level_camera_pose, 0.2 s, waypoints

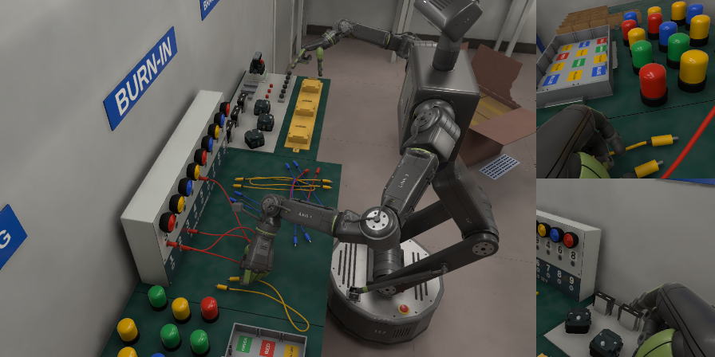R 158 795 1524, -23 83 -51, -95 -31 -6, 72, tips 15 -12 123, 16 105 124, 6 44 75, -10 40 66, -21 39 60. L -71 1004 698, -43 90 -2, -3 1 100, 10, tips 18 -29 106, 18 -65 108, 6 -44 74, -10 -40 66, -21 -39 60. Base. Camera 1030, 0 67 74, 100 -1 0
R540699631477583449405469494072t500500500i500500500m500500500r500500500l500500500 L482751425457590498497501600010t500500500i500500500m500500500r500500500l500500500 B500500500

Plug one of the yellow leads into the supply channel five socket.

L480754425457590498497501600010i500499500r500500499l501500500 B500500499
